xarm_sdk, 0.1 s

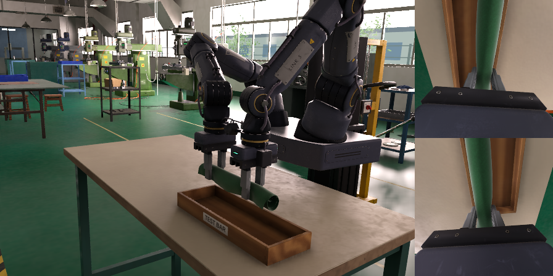R 456 160 89, 0 0 -100, 99 13 0, 31. L 436 318 87, 0 0 -100, -99 -13 0, 31. Base. Camera 924 1024 410, -44 -87 -22, -89 45 2
right.set_servo_cartesian([456.3, 159.5, 89.3, -179.8, 0.1, 97.4])
right.set_gripper_position(237)
left.set_servo_cartesian([436.3, 318.0, 87.0, -179.9, -0.1, -82.6])
left.set_gripper_position(237)
base.move(0.0, 0.0, 0.0)

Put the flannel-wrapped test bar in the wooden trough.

right.set_servo_cartesian([469.7, 192.4, 80.4, -180.2, 0.0, 97.7])
right.set_gripper_position(164)
left.set_servo_cartesian([449.4, 351.7, 78.8, -179.7, 0.1, -82.4])
left.set_gripper_position(160)
base.move(-0.1, 0.0, 0.0)
